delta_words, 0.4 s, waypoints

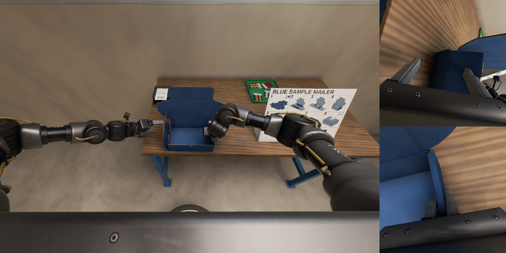R 123 682 436, 1 91 42, 100 0 -2, 14. L -183 615 445, 62 58 53, 69 -72 -1, 95. Base. Head 0 54. Camera 711, 0 81 59, 100 0 0

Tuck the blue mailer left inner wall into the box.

R down 1 tipaway 0 L right 74 near 1 tipright 2 close 6 B500500500 E499500
